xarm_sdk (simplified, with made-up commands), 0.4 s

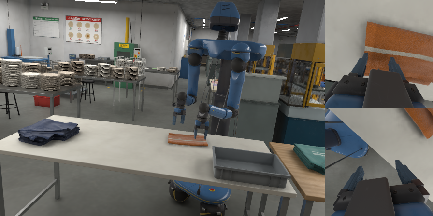R 334 -101 58, 7 0 -100, 100 7 7, 94. L 389 181 38, 0 0 -100, 74 -67 0, 62. Base. Camera 1801 1249 687, -67 -70 -25, -74 67 8
right.set_servo_cartesian([334.2, -101.4, 57.6, 176.0, 0.2, 93.9])
right.set_gripper_position(847)
left.set_servo_cartesian([388.8, 180.7, 38.5, -179.9, 0.2, 47.6])
left.set_gripper_position(559)
base.move(0.0, 0.0, 0.0)

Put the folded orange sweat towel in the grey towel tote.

right.set_servo_cartesian([334.0, -101.6, 57.8, 176.0, 0.2, 93.9])
left.set_servo_cartesian([390.5, 182.0, 36.5, -180.0, -0.1, 46.3])
